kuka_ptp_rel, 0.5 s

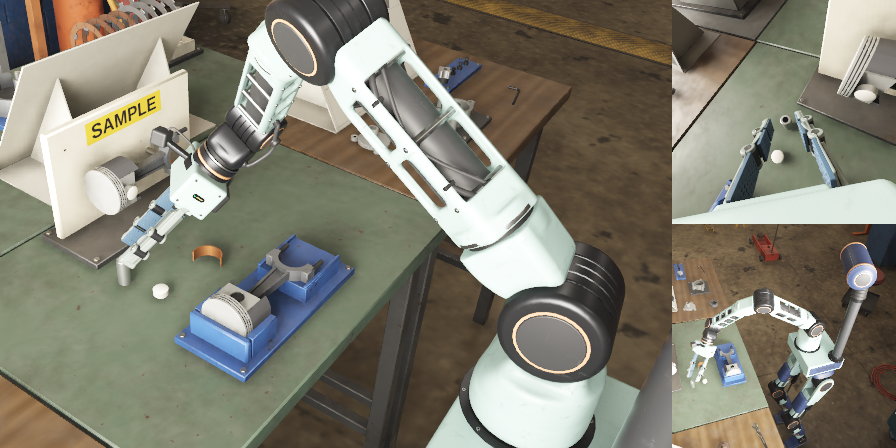R joints -6 48 -31 100 89 53 57, 652 -34 78, 49 42 -76, 65 -76 -1, 40. Torso joints 401. Base. Camera -18 589 788, 38 -71 -59, -85 -52 9

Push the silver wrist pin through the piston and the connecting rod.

PTP_REL {A1 -0.05, A2 2.39, A3 1.31, A4 -2.06, A5 1.42, A6 -1.14, A7 0.00}
